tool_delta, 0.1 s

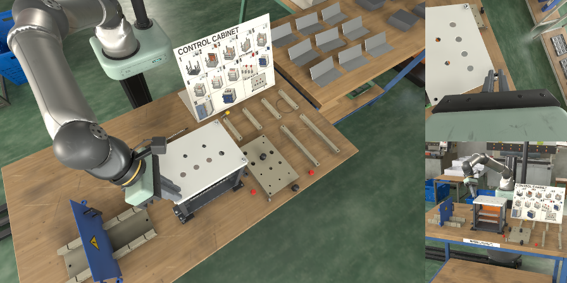R -78 485 125, 55 83 -13, 23 -29 -93, 9. Base. Camera 750, 2 88 47, 100 -2 0

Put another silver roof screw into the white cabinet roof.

R498499502500500500491
